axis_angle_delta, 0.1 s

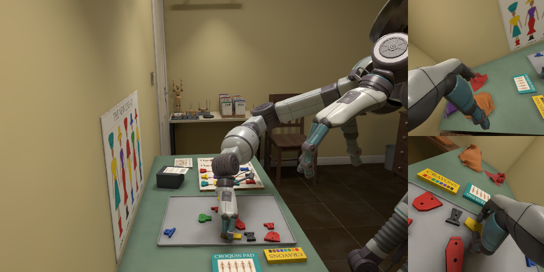R 692 87 10, 0 3 -100, 14 99 3, 16, tips 25 33 133, 26 84 134, 9 54 87. L 498 416 403, 2 1 -100, -94 -35 -3, 119, tips 22 14 152, 30 -130 154, 6 -130 154. Base. Camera 783 1053 645, -1 -96 -26, -100 1 -2

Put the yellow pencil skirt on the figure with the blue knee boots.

right position: 0.0 -0.1 0.2; gripper: 2.1; thumb: -0.1 -0.5 0.1; index: -0.1 0.3 0.0; middle: 0.0 0.1 0.5
left position: 0.0 0.0 0.0
base: 0.0 0.0 0.0
